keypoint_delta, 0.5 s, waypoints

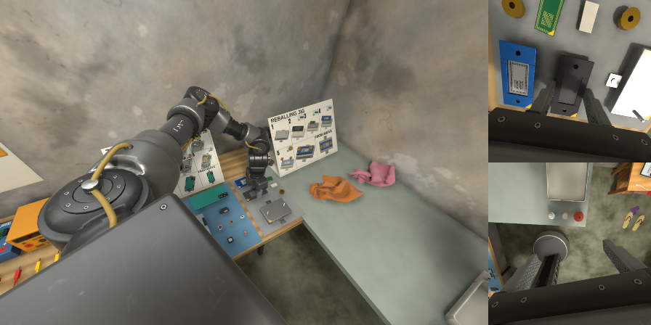R 563 266 -75, 0 100 0, 70 0 -72, 110. L 52 690 521, 0 100 1, 47 0 -88, 49. Base. Head 46 44. Camera 713, 0 70 72, 100 0 0

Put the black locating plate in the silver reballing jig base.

R500500500 L514465483497499507504499494 B500500500
